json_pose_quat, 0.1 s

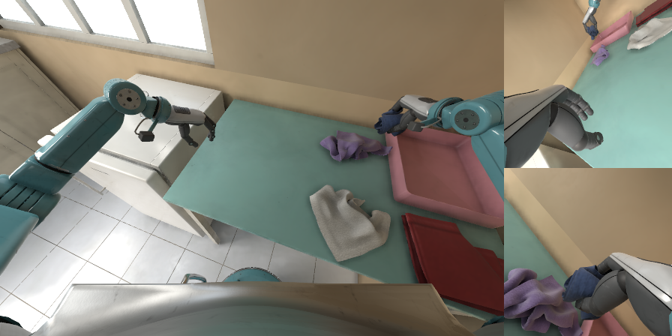R 565 -432 980, 28 -2 -96, 96 -7 28, 12, tips 13 26 125, 21 53 126, 4 54 126. L 532 158 942, 5 -10 -99, -49 87 -11, 36, tips 15 -21 124, 21 -72 125, 4 -72 125. Base. Head 0 55. Camera 147 0 1334, 57 0 -82, 0 -100 0
{"right": {"position": [0.565, -0.432, 0.980], "rotation": [0.105, 0.724, 0.675, 0.097], "gripper": 0.012, "thumb": [0.013, 0.026, 0.125], "index": [0.021, 0.053, 0.126], "middle": [0.004, 0.054, 0.126]}, "left": {"position": [0.532, 0.158, 0.942], "rotation": [0.013, -0.254, 0.966, -0.054], "gripper": 0.036, "thumb": [0.015, -0.021, 0.124], "index": [0.021, -0.072, 0.125], "middle": [0.004, -0.072, 0.125]}, "base": [0.000, 0.000, 0.000], "head": [0.000, 0.959]}

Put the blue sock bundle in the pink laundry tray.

{"right": {"position": [0.571, -0.484, 0.975], "rotation": [0.127, 0.770, 0.617, 0.099], "gripper": 0.000, "thumb": [0.016, 0.039, 0.122], "index": [0.020, 0.046, 0.123], "middle": [0.004, 0.049, 0.124]}, "left": {"middle": [0.004, -0.073, 0.126]}}
